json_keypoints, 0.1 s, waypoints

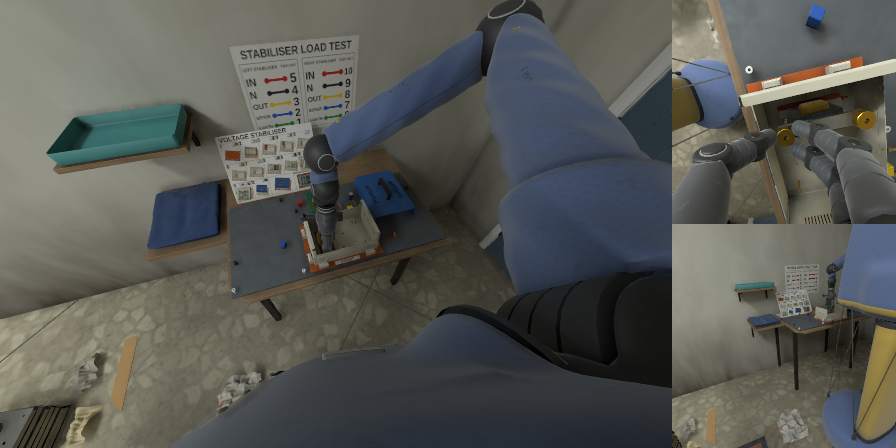R 558 -130 899, -1 0 -100, 96 -29 -1, 17, tips 0 -21 177, 15 19 178, -15 18 178. Base. Head -17 53. Camera 128 -27 1582, 58 -18 -80, -30 -96 0
{"arm": {"points": [558.7, -129.7, 1019.2, 540.4, -124.2, 899.3, 575.6, -134.8, 899.1], "thumb": [0.0, -20.9, 176.8], "index": [15.2, 19.3, 178.2], "middle": [-15.2, 17.5, 178.2]}, "base": [0.0, 0.0, 0.000], "head": [-0.300, 0.918]}

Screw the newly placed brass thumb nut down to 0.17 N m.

{"arm": {"points": [559.4, -128.0, 1019.2, 543.0, -120.4, 899.3, 574.1, -134.8, 899.1], "thumb": [0.0, -22.2, 176.4], "index": [15.2, 17.3, 178.2], "middle": [-15.2, 12.5, 178.2]}, "head": [-0.286, 0.917]}
